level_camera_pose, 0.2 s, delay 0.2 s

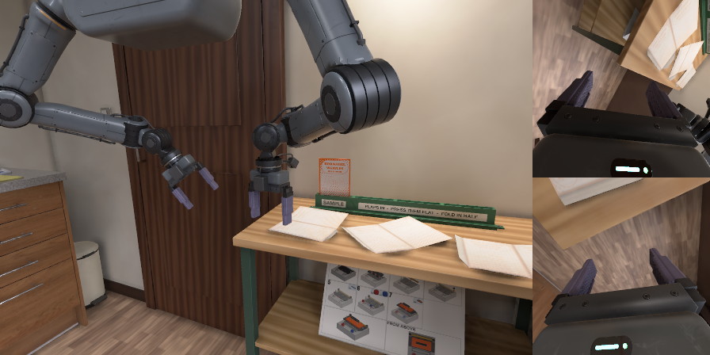R 3 262 753, 0 100 0, 79 0 -62, 94. L -207 235 885, 58 82 -4, 81 -58 -7, 94. Base. Camera 1164, -1 21 98, 100 3 0
R501565438500600500579500438094 L448559471558582496581442493094 B500500500

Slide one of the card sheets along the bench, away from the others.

B573414523
